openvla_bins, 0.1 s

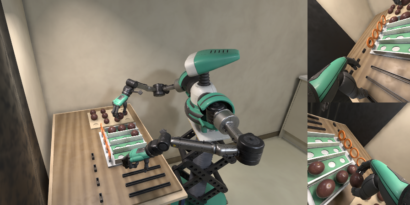R -221 83 1360, -10 91 40, -66 24 -71, 42, tips 15 17 124, 24 74 125, 6 74 125, -10 42 56, -22 41 51. L -81 299 957, -14 87 47, 97 22 -13, 71, tips 14 -4 125, 24 -90 126, 7 -89 125, -10 -40 66, -21 -39 59. Base. Camera 1681, 4 -89 -45

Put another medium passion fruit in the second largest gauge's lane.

134 137 115 127 128 128 74 128 128 128 128 128 128 128 128 128 128 128 128 128 128 128 128 128 128 128 128 128 188 128 128 128 128 128 128 128 128 128 128 128 128 128 128 128 128 128 128
